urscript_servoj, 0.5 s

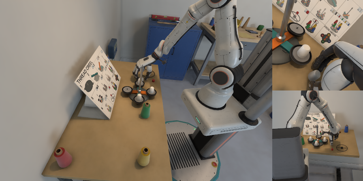R joints 63 24 126 68 36 -133, 384 -374 32, 0 0 -100, 99 -13 0, 38, tips 21 37 177, 34 96 178, 9 96 178, -14 57 94, -31 55 85. Torso joints 508. Base. Camera 634 458 666, -18 -72 -66, -98 18 8
servoj([1.1063, 0.4134, 2.1923, 1.1825, 0.6224, -2.3291])
rq_move(183)
set_thumb([0.021, 0.037, 0.177])
set_index([0.034, 0.096, 0.178])
set_middle([0.009, 0.096, 0.178])
set_ring([-0.014, 0.057, 0.094])
set_little([-0.031, 0.055, 0.085])
set_torso([0.508])
set_base([0.000, 0.000, 0.0000])

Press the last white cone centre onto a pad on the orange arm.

rq_move(214)
set_thumb([0.021, 0.045, 0.177])
set_index([0.034, 0.086, 0.178])
set_middle([0.009, 0.087, 0.178])
set_little([-0.030, 0.055, 0.085])
